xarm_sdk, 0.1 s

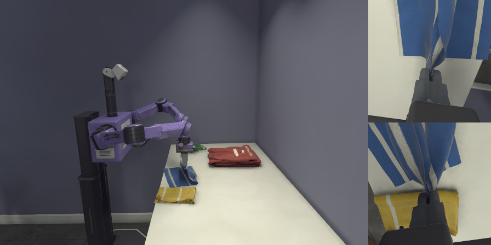R 500 -165 939, 0 0 -100, 100 1 0, 3. L 475 93 930, -1 0 -100, -100 -1 1, 3. Base. Camera 559 -1463 1456, -4 98 -21, 100 4 -3
right.set_servo_cartesian([500.1, -165.2, 939.0, -179.8, 0.0, 90.7])
right.set_gripper_position(27)
left.set_servo_cartesian([475.3, 92.7, 929.9, 179.6, 0.3, -89.5])
left.set_gripper_position(30)
base.move(0.0, 0.0, 0.0)

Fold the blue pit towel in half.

right.set_servo_cartesian([508.5, -163.0, 966.8, -181.4, -0.2, 90.7])
right.set_gripper_position(0)
left.set_servo_cartesian([489.3, 96.9, 957.8, 181.1, 0.5, -89.5])
left.set_gripper_position(44)
